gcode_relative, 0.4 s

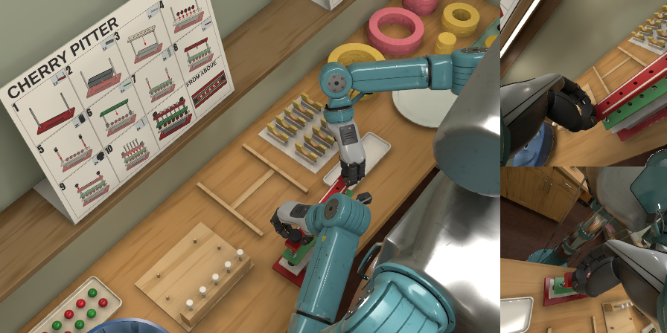R 337 -189 183, 0 0 -100, -83 56 0, 22, tips 15 28 124, 24 65 125, 6 65 125. L 327 16 183, 0 0 -100, -99 -11 0, 25, tips 16 -24 124, 24 -65 125, 7 -63 125. Base. Camera -44 588 1383, 38 -44 -82, -76 -65 0

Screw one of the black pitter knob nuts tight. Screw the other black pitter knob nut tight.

T1 G91 G1 X-0.3 Y-0.6 Z0.4 A-0.3 B0.3 C-46.6 S7.4
T1 M100 (thumb) 0.1 3.6 -1.5
T1 M100 (index) -0.2 -3.0 -0.6
T1 M100 (middle) 0.3 -2.5 -1.0
T2 G91 G1 X0.1 Y-0.8 Z-0.4 A-0.2 B0.3 C-47.2 S7.1
T2 M100 (thumb) 0.9 -15.2 -5.2
T2 M100 (index) -1.9 8.1 -3.7
T2 M100 (middle) -1.1 6.9 -3.0
